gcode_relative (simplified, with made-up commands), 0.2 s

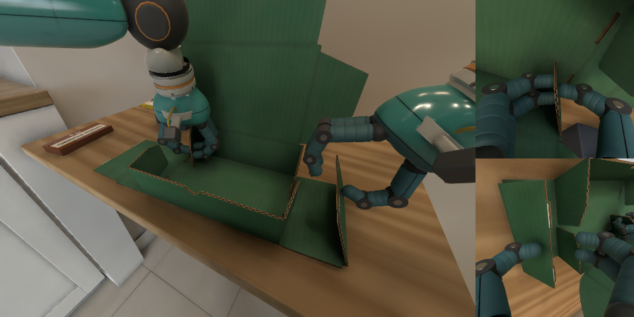R 403 -67 66, 11 54 -83, 17 82 55, 39, tips 0 -24 128, 12 32 131, -12 32 131. L 489 174 27, 24 4 -97, -18 98 0, 0, tips 0 11 129, 12 -6 130, -12 -3 129. Base. Head 12 35. Camera 194 18 239, 80 17 -57, 21 -98 0

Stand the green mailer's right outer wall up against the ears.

T1 G91 G1 X3.2 Y16.7 Z-16.2 A0.7 B0.1 C0.0 S43.2
T1 M100 (thumb) 0.0 -4.1 2.4
T2 G91 G1 X0.0 Y0.0 Z0.0 A0.0 B0.0 C0.0 S0.4
